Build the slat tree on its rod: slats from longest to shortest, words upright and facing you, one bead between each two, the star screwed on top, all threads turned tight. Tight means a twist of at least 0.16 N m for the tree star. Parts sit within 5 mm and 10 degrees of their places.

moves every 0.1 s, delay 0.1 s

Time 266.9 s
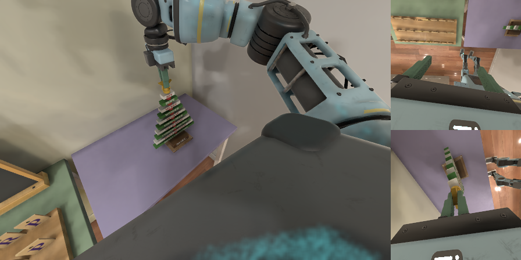C551 R470572363501600500555499417009e542525339 L386506245500600500583500555110e400480175 E467550

hold
R500500500500504500500
R500500500500522500500
R500500500500541500500
R500500500500550500500e500495499
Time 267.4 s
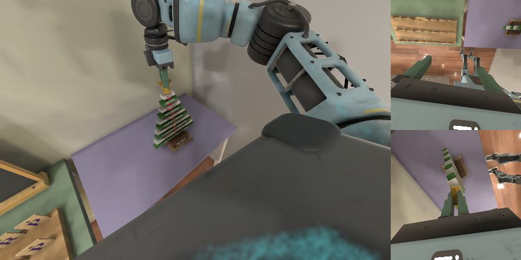C551 R470572362501600500543500410009e542525339 L386506245500600500583500555110e400480175 E467550

R500500500500552500500
R500500500499552500500e500493498
R500500500499552500500
R500500500499552499500
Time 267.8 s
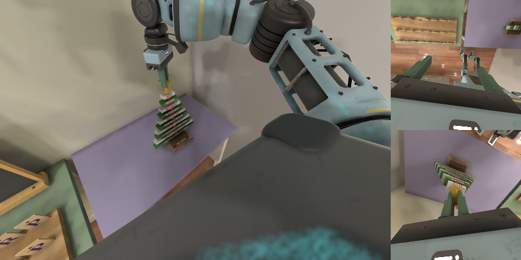C551 R470572363501600500468500405009e542523338 L386506245500600500583500555110e400480175 E467551

R500500500499550500500
R500500500499537500500e499496499
R500500500499524500500
R500500500499519500500
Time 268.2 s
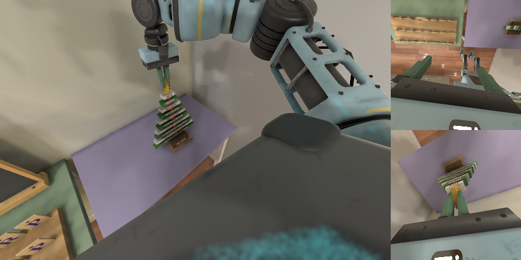C551 R470572363501600500415501447009e542521338 L385506245500600500583500555110e400480175 E467550

R500500500499518500500
R500500499499517500500
R500500499499519500500
R500500500499531500500e499494498
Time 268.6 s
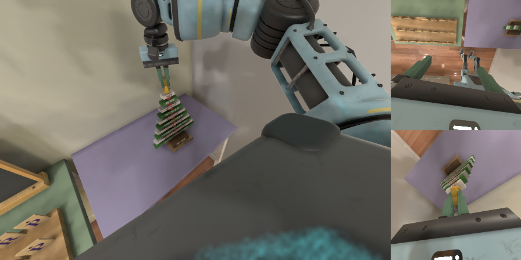C551 R470572363501600500404501473009e542520338 L386506245500600500583500555110e400480175 E467550

R500499500499544500500
R500500500499551500500
R500500499499552500500
R500500499499552500500e499492497
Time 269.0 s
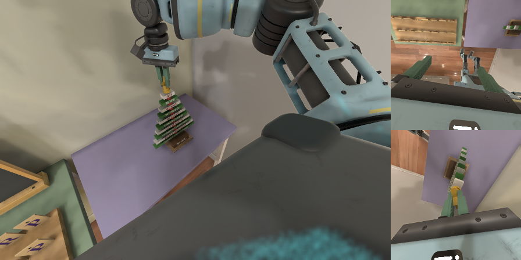C551 R470572362501600500405501532009e542518337 L386505245500600500583500555110e400480175 E467550

R499499500499548500521
R499499500499530500500
R500500500500511500500
hold
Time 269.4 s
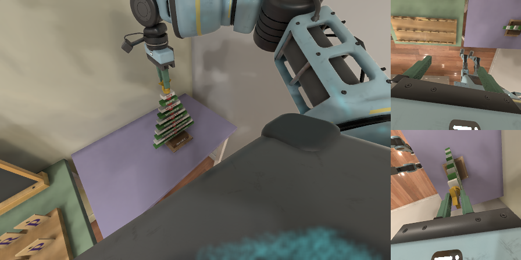C551 R469572363501600500444501583029e541516336 L386506245500600500583500555110e400480175 E467550

R500500500500496501534
R500500500499478501500
R500500500500459500500
R500500500500450500500e499505502
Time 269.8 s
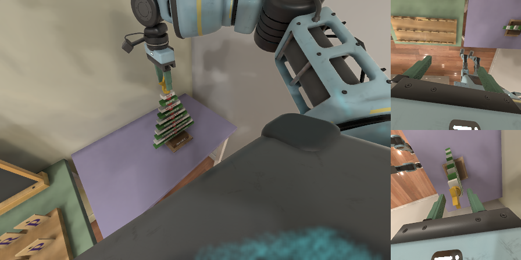C551 R470572363501600500434501575059e542517336 L386506245500600500583500555110e400480175 E467550

R500500500500448500500
R500500500500448500500
R500501500500448500500e501504501
R500500500500448500500
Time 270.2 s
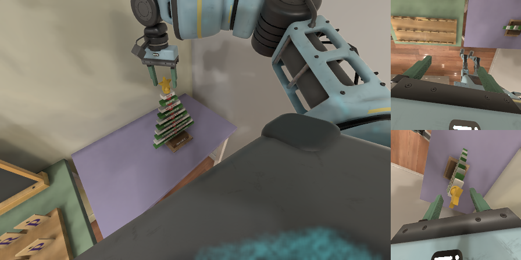C551 R470572362501600500400501508064e542520337 L386506245500600500583500555110e400480175 E467550

R500499500500448500500
R500499500500448500500e500504501
R500501500500448501500
R500500500500448501500
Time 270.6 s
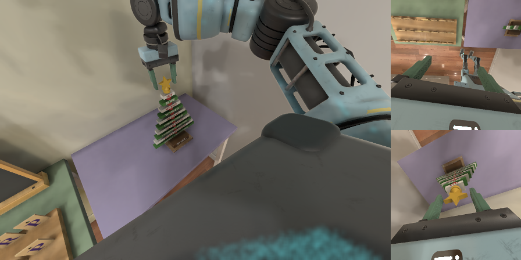C551 R470571362501600500424501435064e542521338 L386505245500600500583500555110e400480175 E467550

R501501500500448500500e500503501
R500500500501448500500
R500500500501448500466
R500500500500448500500e499504501
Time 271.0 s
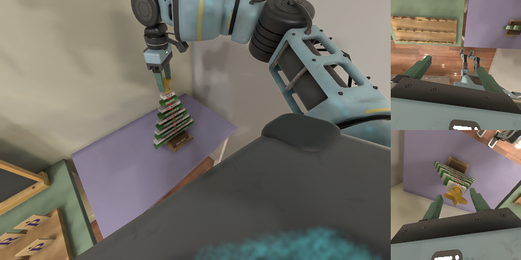C551 R470572362501600500492500400064e542523338 L386506245500600500583500555110e400480175 E467550

R500500500500452500500
R500500500500470500500
R500501500500489500500
hold
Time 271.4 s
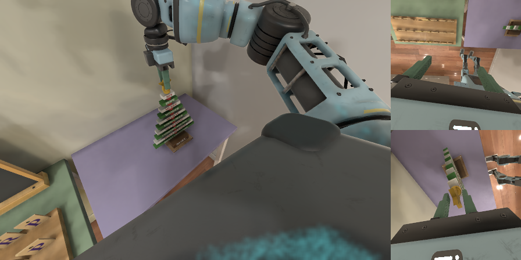C551 R470572362501600500554499416030e542525339 L386506245500600500583500555110e400480175 E467550

R500500500500500500470
hold
hold
hold
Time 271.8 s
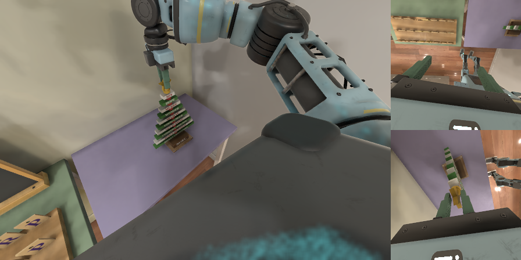C551 R470572363501600500555499417016e542525339 L386506245500600500583500555110e400480175 E467550

hold
hold
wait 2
R500500500500518500500
R500500500500535500500e501496499
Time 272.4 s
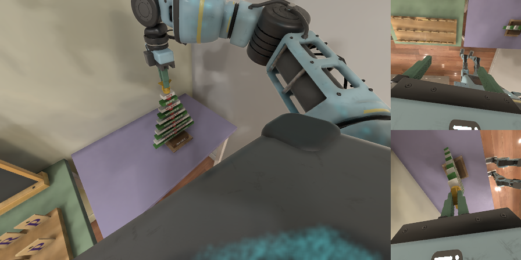C551 R470572362501600500555499417009e542525339 L386506245500600500583500555110e400480175 E467550

R500500500500541500500
R499500500500541500500
R500500500500541500500e499495499
R500500500500542500500
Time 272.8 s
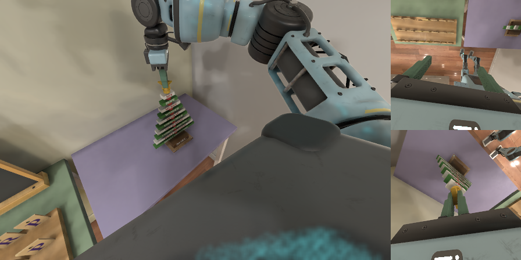C551 R470572362501600500501500400009e542524339 L386506245500600500583500555110e400480175 E467550

R500500500500542500500
R500500500499539500500
R500500500499530500500e499496499
R500500500500520500500
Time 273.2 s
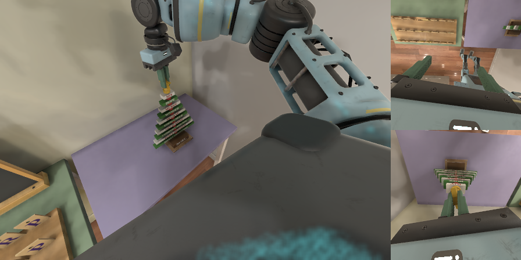C551 R470572362501600500443501418009e542523338 L386506245500600500583500555110e400480175 E467550

R500500500500515500500
R500500500499513500500
R500500500499513500500
R500500500500515500500
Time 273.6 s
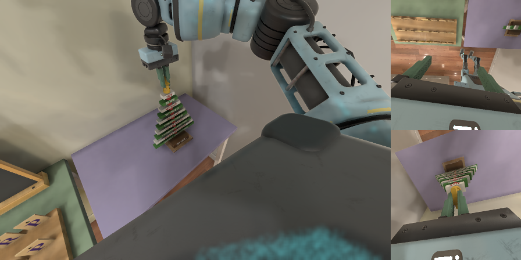C551 R470572362501600500424501435009e542521338 L386505245500600500583500555110e400480175 E467550

R500500500500525500500
R500500500499536500500e499494498
R499500500499541500500
R500500500499542500500
